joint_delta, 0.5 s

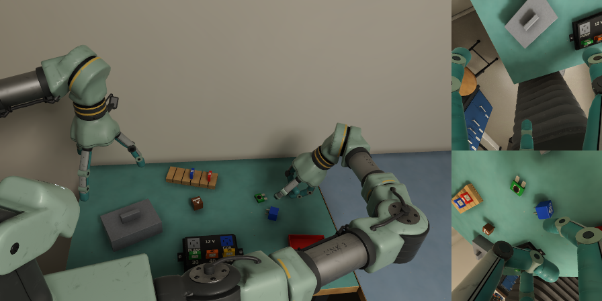R joints 59 85 -63 79 -91 87 -43, 438 -546 113, 27 40 -87, -95 -4 -31, 45, tips 0 28 102, 27 16 147, -28 16 147. L joints 109 0 -85 82 -113 121 -47, 445 -86 293, 0 0 -100, 0 -100 0, 142, tips 0 82 147, 71 -41 147, -71 -41 147. Torso joints 358. Camera -220 -122 903, 71 -26 -66, -30 -95 6

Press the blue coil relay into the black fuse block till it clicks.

R404516495452762398068501t500501500i500500500m500500500
